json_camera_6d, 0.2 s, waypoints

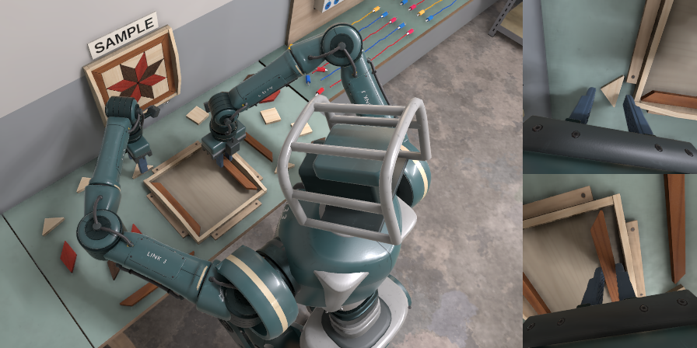R -101 -40 1215, -6 54 84, 74 -54 40, 20. L -331 -34 1198, -6 54 84, 63 67 -39, 46. Base. Camera 1051, 6 -54 -84
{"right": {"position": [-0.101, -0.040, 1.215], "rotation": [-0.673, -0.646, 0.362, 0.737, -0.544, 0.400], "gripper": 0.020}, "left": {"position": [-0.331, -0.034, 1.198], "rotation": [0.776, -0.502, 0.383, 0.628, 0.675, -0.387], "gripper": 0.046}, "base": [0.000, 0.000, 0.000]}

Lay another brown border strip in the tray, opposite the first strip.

{"right": {"position": [-0.103, -0.034, 1.223], "rotation": [-0.673, -0.645, 0.362, 0.737, -0.545, 0.399], "gripper": 0.012}, "left": {"position": [-0.331, -0.027, 1.207], "rotation": [0.781, -0.496, 0.380, 0.621, 0.679, -0.391], "gripper": 0.046}, "base": [0.000, 0.000, 0.000]}
